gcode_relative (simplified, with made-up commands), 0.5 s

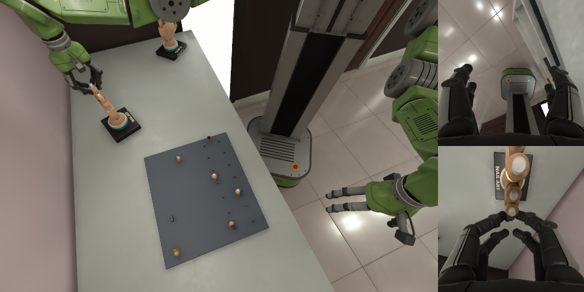R 372 -756 158, -2 -3 -100, 87 -50 0, 11, tips 18 -14 147, 18 14 148, -18 10 147, -18 -12 147. L 561 106 101, 0 0 -100, 0 -100 0, 126, tips 18 74 147, 18 -74 147, -18 -74 147, -18 74 147. Base. Camera 752 -218 638, -47 -13 -87, -24 97 -1

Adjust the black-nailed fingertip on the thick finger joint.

T1 G91 G1 X-1.9 Y0.1 Z-0.7 A0.4 B-0.3 C-5.0 S0.0
T1 M100 (thumb) -1.1 6.2 -2.7
T1 M100 (index) 0.0 -9.2 -3.7
T1 M100 (middle) 0.0 -9.2 -4.6
T1 M100 (ring) 0.0 9.3 -3.6
